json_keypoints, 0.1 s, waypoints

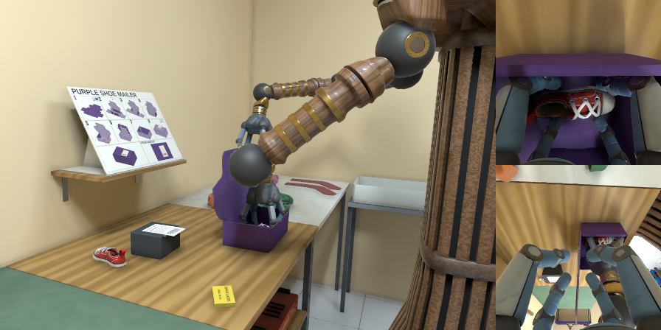R 624 -195 270, -2 37 -93, -73 63 27, 46, tips 0 -33 179, 33 0 179, 0 32 179, -32 0 179. L 518 -53 24, 0 0 -100, -69 -73 0, 86, tips 0 53 178, 53 0 178, 0 -52 179, -53 0 179. Base. Camera 80 1184 471, 37 -91 -16, -92 -38 3
{"right": {"points": [626.3, -239.9, 381.7, 648.5, -215.6, 261.7, 600.5, -174.5, 279.1], "thumb": [0.0, -32.7, 178.8], "index": [32.7, -0.1, 179.0], "middle": [0.1, 32.5, 178.9], "ring": [-32.3, -0.2, 178.6]}, "left": {"points": [518.0, -53.3, 143.6, 481.3, -91.4, 23.7, 553.9, -14.8, 23.5], "thumb": [0.0, 52.8, 178.5], "index": [52.9, -0.3, 178.4], "middle": [0.1, -52.3, 179.2], "ring": [-52.9, -0.4, 179.3]}, "base": [0.0, 0.0, 0.000]}

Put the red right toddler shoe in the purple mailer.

{"right": {"points": [626.3, -239.5, 381.7, 648.5, -215.3, 261.8, 600.6, -174.2, 279.1], "thumb": [0.0, -32.8, 178.9], "index": [33.1, -0.1, 179.2], "middle": [0.1, 32.5, 179.2], "ring": [-32.6, -0.1, 178.8]}, "left": {"points": [518.1, -52.5, 143.6, 481.6, -91.6, 23.9, 553.6, -14.6, 23.2], "thumb": [0.0, 53.5, 178.7], "index": [53.6, -0.5, 178.2], "middle": [0.2, -52.2, 179.2], "ring": [-52.8, -0.5, 178.7]}, "base": [0.3, 0.0, 0.000]}
